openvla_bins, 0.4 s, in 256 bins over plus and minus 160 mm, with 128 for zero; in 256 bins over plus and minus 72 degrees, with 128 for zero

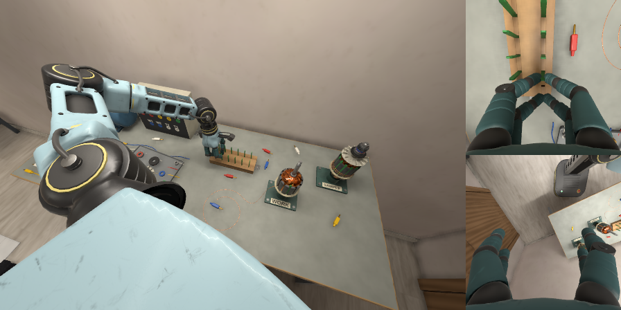R 436 171 -52, 0 59 81, -74 -54 39, 112, tips 19 -66 131, 19 66 131, -19 66 131, -19 -66 131. L -67 -7 725, 12 61 78, -30 77 -56, 2, tips 19 8 131, 19 -10 132, -19 -5 130, -19 6 130. Base. Head 42 54. Camera 648, 0 -59 -81

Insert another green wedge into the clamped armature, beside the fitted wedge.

128 128 128 128 128 128 255 128 128 128 128 128 128 128 128 128 128 128 128 129 122 116 128 128 127 0 128 128 128 128 128 128 128 128 128 128 128 128 128 128 128 128 128
